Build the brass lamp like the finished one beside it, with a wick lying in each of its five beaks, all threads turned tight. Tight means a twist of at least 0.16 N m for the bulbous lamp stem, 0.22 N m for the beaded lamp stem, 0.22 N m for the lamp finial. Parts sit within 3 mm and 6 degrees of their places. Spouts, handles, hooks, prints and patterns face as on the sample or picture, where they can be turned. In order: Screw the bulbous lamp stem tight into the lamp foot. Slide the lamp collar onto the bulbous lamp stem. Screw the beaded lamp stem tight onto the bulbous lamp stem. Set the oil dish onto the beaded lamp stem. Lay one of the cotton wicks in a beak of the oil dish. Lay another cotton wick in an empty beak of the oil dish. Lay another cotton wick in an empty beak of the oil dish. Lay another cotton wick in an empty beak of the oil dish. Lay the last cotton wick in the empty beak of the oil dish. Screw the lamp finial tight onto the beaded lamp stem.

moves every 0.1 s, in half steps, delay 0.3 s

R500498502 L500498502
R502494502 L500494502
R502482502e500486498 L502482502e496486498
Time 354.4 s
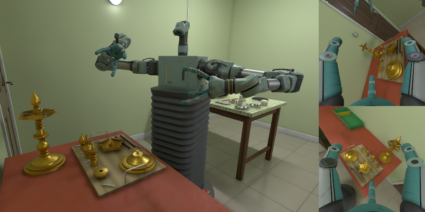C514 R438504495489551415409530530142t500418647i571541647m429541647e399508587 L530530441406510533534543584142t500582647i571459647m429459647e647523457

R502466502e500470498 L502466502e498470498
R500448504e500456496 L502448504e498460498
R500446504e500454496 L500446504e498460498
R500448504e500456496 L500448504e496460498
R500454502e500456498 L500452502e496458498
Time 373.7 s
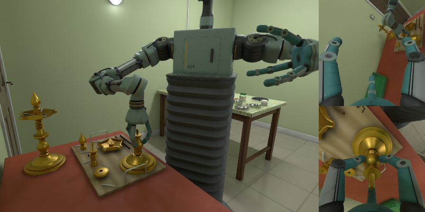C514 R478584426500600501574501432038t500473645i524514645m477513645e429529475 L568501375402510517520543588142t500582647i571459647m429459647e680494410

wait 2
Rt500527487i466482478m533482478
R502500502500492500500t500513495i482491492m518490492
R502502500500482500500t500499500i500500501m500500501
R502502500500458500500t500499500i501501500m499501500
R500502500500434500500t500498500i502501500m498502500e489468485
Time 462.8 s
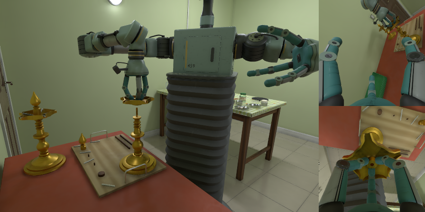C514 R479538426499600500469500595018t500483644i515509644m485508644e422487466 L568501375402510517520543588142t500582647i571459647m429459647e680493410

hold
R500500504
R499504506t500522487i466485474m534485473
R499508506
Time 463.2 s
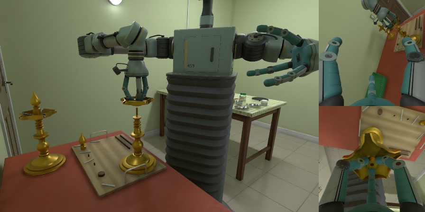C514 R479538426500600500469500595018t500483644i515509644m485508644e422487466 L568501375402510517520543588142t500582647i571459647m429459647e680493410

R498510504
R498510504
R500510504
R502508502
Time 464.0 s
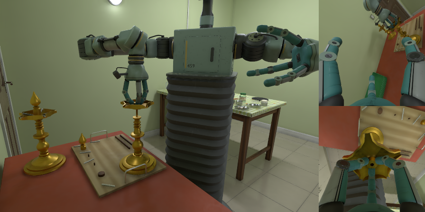C514 R479542426500600500469500595018t500484644i515509644m485508644e422490467 L568501375402510517520543588142t500582647i571459647m429459647e680493410

R500508504
R500510502
R500508502
R500508502
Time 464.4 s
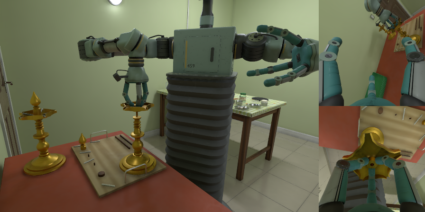C514 R479545426500600500469500595018t500484644i515509644m485508644e422491467 L568501375402510517520543588142t500582647i571459647m429459647e680493410

R500508504
R500508504
R500508504
R500508502t500521488i466485473m535485472
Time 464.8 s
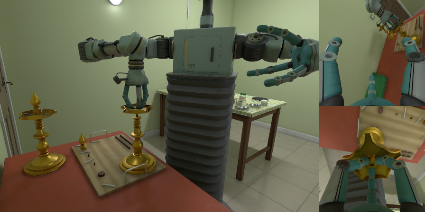C514 R479547426500600500469500595018t500484644i515509644m485508644e422493467 L568501375402510517520543588142t500582647i571459647m429459647e680493410

R500510502
R500510502
R500508504
R500506504
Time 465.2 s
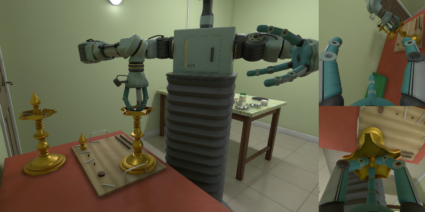C514 R479549426500600500469500595018t500483644i515509644m485508644e422494467 L568501375402510517520543588142t500582647i571459647m429459647e680493410

R500504504
hold
hold
R500496504
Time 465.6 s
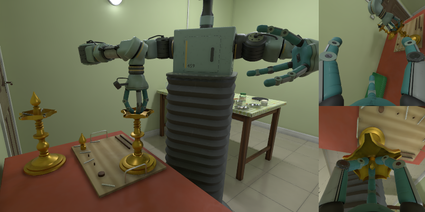C514 R479551426500600499469500595018t500483644i515509644m485508644e422495467 L568501375402510517520543588142t500582647i571459647m429459647e680493410

hold
hold
hold
hold
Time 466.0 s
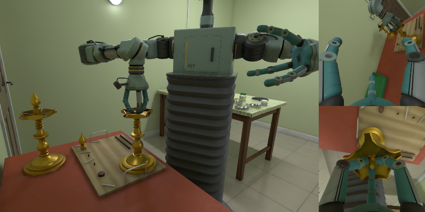C514 R479551426500600500469500595018t500483644i515509644m485508644e422495467 L568501375402510517520543588142t500582647i571459647m429459647e680493410

hold
R500498502t500511495i480492489m520492489
Rt500501500i499500500m501500500
Rt500499500i501501500m499501500
Rt500497500i502501500m498501500
Rt500497499
Ri501501500m499501500
hold
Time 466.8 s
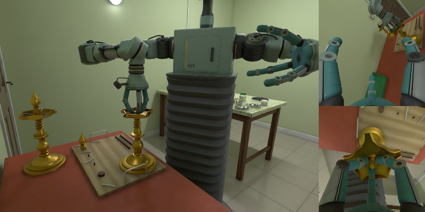C514 R479551426500600500469500595023t500482645i517510645m483510645e422495467 L568501375402510517520543588142t500582647i571459647m429459647e680493410

hold
R500494504t500500501i501501500m498501500
R500484504t500497502i503501501m497502501
R500468504t500496502i503502501m496502501
R498452502i503502501
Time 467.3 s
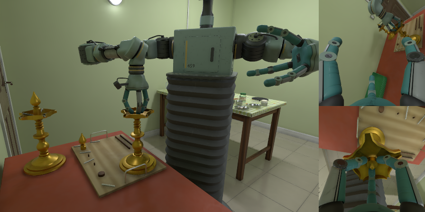C514 R479551426500600500469500595026t500479644i519511645m482510645e422495467 L568501375402510517520543588142t500582647i571459647m429459647e680493410

R500448502t500497501m498501501
R500450502
R500464504
hold
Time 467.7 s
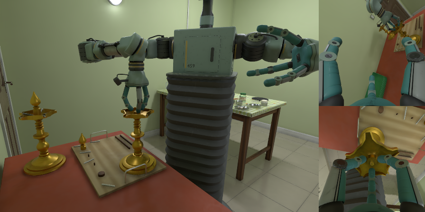C514 R479545426500600500469500595034t500475646i522513646m478512646e422491467 L568501375402510517520543588142t500582647i571459647m429459647e680493410

hold
hold
hold
hold
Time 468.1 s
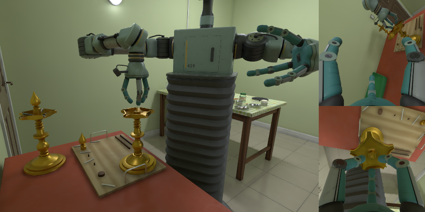C514 R479540426500600500469500595036t500474646i522513646m477513647e422488467 L568501375402510517520543588142t500582647i571459647m429459647e680493410

hold
R500498504
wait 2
R480502516500498500500t500491500i508504500m492505500
R459506532502496500500t500488500i511506500m490506500
R431510552502492500500
R414508564502490500500m495503500
R401508571502486500500
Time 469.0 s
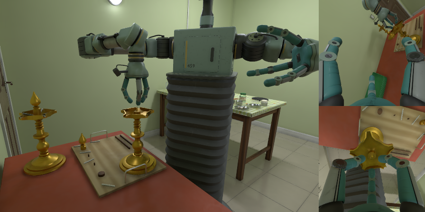C514 R476540428499600500468500595049t500467647i528516646m472516647e420488471 L568501374402510517520543588142t500582647i571459647m429459647e680493410

R399508573502484500500
R401514573504482500500
R403520573504482500500
R405530571504480502500
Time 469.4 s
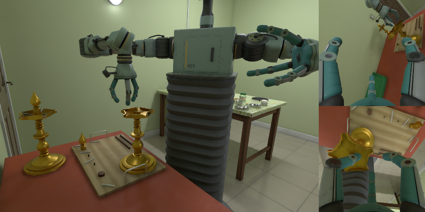C514 R461542439499600501462499593060t500462646i533519646m467519647e414487493 L568501375402510517520543588142t500582647i571459647m429459647e680493410

R407538570504480502500
R409548568504478502500
R411554568506478501500
R415562566506478501500
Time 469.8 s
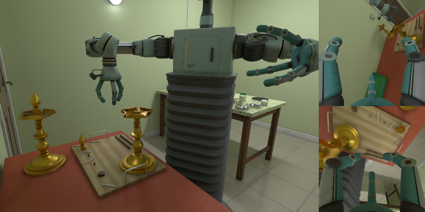C514 R444546452499600503451497587060t500462646i533519646m467519647e414487516 L568501375402510517520543588142t500582647i571459647m429459647e680493410

R420566565504480500500
R424572561504480500500
R428578557504480500500
R435586552504482502500
